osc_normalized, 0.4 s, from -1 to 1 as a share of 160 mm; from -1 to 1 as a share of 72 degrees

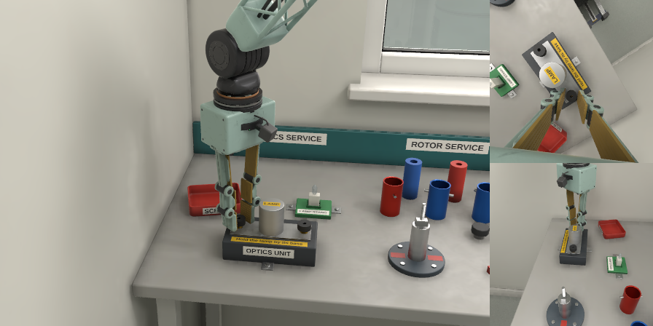R 733 -567 80, 0 0 -100, 67 75 0, 33. Base. Camera 572 499 745, 12 -88 -46, -99 -14 0

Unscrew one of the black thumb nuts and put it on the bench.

[0.000, 0.000, 0.000, -0.001, 0.000, -0.015, 0.76, 0.000, 0.000, 0.000]
